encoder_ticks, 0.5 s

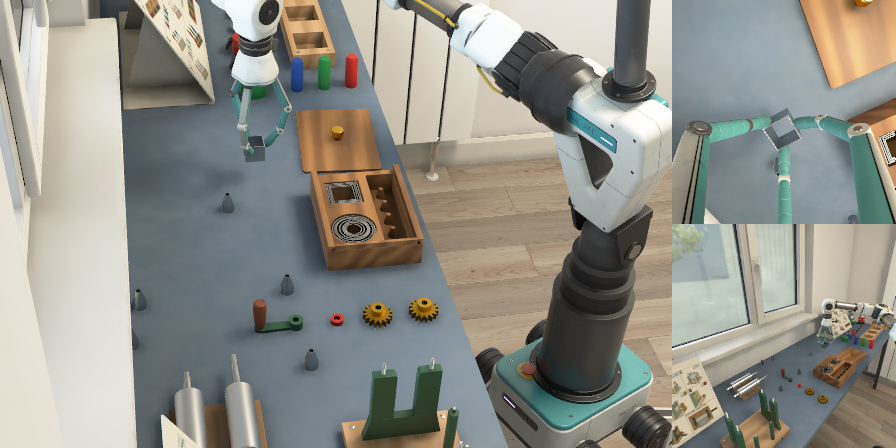R joints -31 102 53 93 -81 98 95, 513 -471 85, 2 1 -100, -12 99 0, 36, tips 0 -26 199, 18 11 198, -23 14 199. Torso joints 192. Base. Camera 1342 974 1287, -44 -62 -64, -83 56 3
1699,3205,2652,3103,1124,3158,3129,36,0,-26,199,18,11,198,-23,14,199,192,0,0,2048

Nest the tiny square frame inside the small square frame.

1731,3174,2715,3358,1161,3149,3388,21,0,-16,196,9,6,195,-9,2,194,190,0,0,2048
